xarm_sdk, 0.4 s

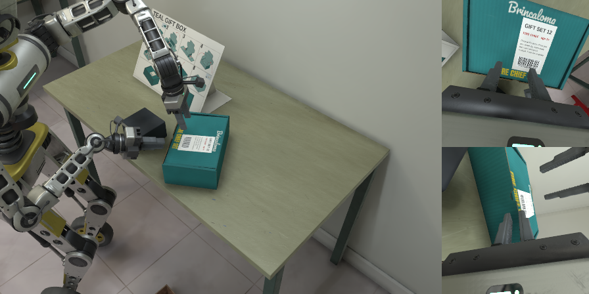R 434 73 876, 89 37 -28, 31 -2 95, 14. L 512 129 937, 21 -1 -98, -5 -100 0, 48. Base. Camera 747 -854 1818, -8 70 -71, 99 11 -1
right.set_servo_cartesian([433.6, 73.1, 875.6, 106.3, -7.4, 110.6])
right.set_gripper_position(109)
left.set_servo_cartesian([511.9, 128.9, 936.8, -179.9, -12.0, -2.9])
left.set_gripper_position(373)
base.move(0.0, 0.0, 0.0)

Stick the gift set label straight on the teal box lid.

right.set_servo_cartesian([405.0, 24.1, 939.4, 106.4, -7.4, 110.6])
left.set_servo_cartesian([529.2, 219.8, 985.8, -179.8, -11.8, -3.0])
